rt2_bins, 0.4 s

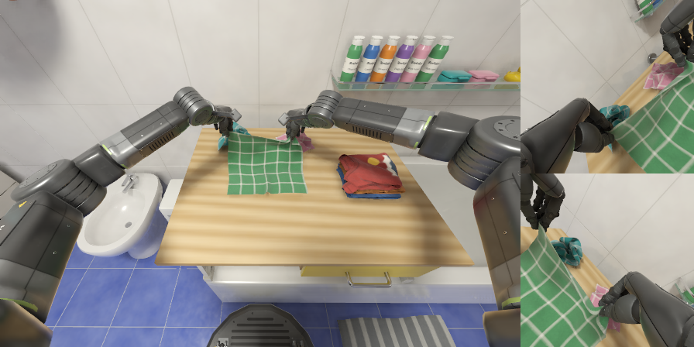R 662 -110 953, 17 4 -98, 94 28 18, 0, tips 14 40 126, 23 52 126, 3 52 127, -12 47 122, -27 49 110. L 667 116 963, 19 -5 -98, -95 25 -19, 0, tips 13 -41 125, 22 -51 126, 4 -47 125, -13 -47 122, -28 -49 109. Base. Head 0 45. Camera 99 0 1373, 67 0 -74, 0 -100 0

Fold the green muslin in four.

0 125 128 110 120 125 145 255 128 128 128 128 128 128 128 128 128 128 128 128 128 128 128 123 128 111 123 111 125 255 128 128 128 128 128 128 128 128 128 128 128 128 128 128 128 128 128 128 128 128
